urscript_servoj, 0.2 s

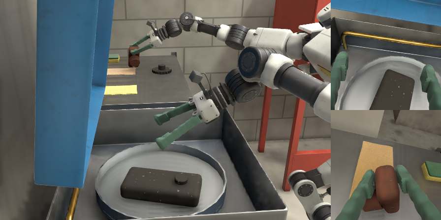R joints 124 54 -48 34 -45 -11 31, 903 -770 220, 87 -16 -47, 6 -91 42, 34. L joints 142 40 -84 105 -69 -42 144, 824 244 245, 87 -2 -50, -2 -100 0, 124. Torso joints 188. Camera 875 1054 671, -7 -91 -41, -100 8 -1
servoj([2.1625, 0.9357, -0.8296, 0.6001, -0.7878, -0.1861, 0.5400]) # right
rq_move(185) # right
servoj([2.4783, 0.7022, -1.4700, 1.8355, -1.2008, -0.7250, 2.5107]) # left
rq_move(0) # left
set_torso([0.188])

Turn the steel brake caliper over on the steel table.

servoj([2.1959, 0.9409, -0.7708, 0.5998, -0.8937, -0.1907, 0.6341]) # right
rq_move(209) # right
servoj([2.4776, 0.7064, -1.4693, 1.8407, -1.2006, -0.7252, 2.5119]) # left
